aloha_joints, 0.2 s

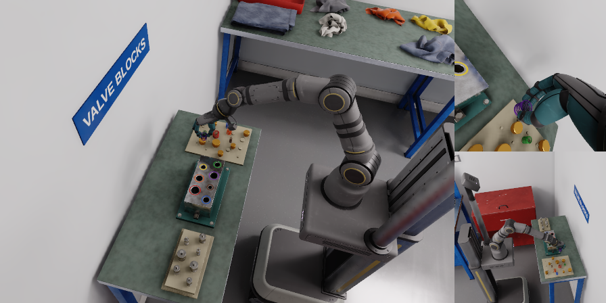R joints 20 29 9 93 24 25 -43, 588 -65 127, 0 0 -100, 98 18 0, 17, tips 12 25 104, 20 54 105, 6 55 105. Torso joints 580. Base. Camera 391 686 1018, 8 -62 -78, -97 -24 9
[0.348, 0.513, 0.157, 1.632, 0.411, 0.435, -0.744, 0.21, 0.012, 0.025, 0.104, 0.020, 0.054, 0.105, 0.006, 0.055, 0.105, 0.580, 0.000, 0.000, 0.000]

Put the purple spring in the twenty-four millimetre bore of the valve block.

[0.211, 0.346, 0.121, 1.809, 0.361, 0.395, -0.588, 0.03, 0.013, 0.035, 0.101, 0.019, 0.049, 0.103, 0.005, 0.052, 0.104, 0.580, 0.000, 0.000, 0.001]
